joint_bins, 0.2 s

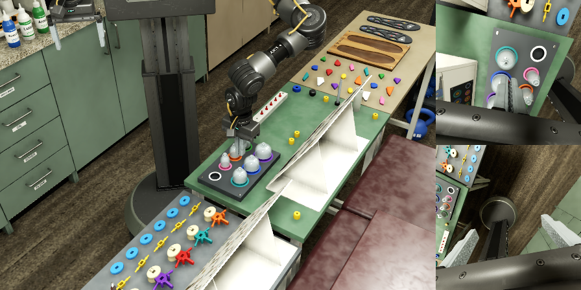R joints 130 37 -106 140 -71 27 -167, 364 -230 492, 0 0 -100, 0 -100 0, 110. L joints 71 28 -102 93 -70 -18 112, 474 208 135, -1 0 -100, -67 -74 1, 4. Torso joints 919. Base. Camera 1623 23 1125, -77 8 -64, 12 99 -2

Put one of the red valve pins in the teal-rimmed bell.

128 128 128 128 128 128 129 255 126 123 128 114 131 131 120 0 128 128 128 128
